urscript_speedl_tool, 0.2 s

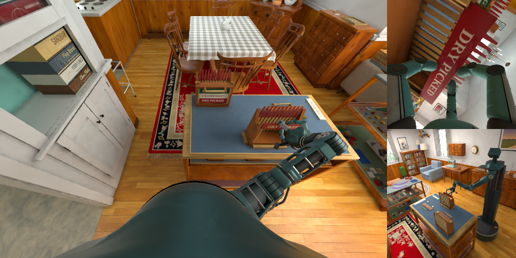R 451 528 421, 2 32 95, 1 -95 32, 36, tips 0 -40 141, 17 10 135, -17 10 135. Base. Camera 1594, 0 81 59, 100 0 0

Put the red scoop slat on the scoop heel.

speedl(in_tool([0.004, -0.078, 0.026, 0.04, 0.00, 0.00]), a=5)
rq_move(218)
set_thumb([0.000, 0.000, 0.000])
set_index([0.000, 0.000, 0.000])
set_middle([0.000, 0.000, 0.000])
set_base([0.000, 0.000, 0.00])
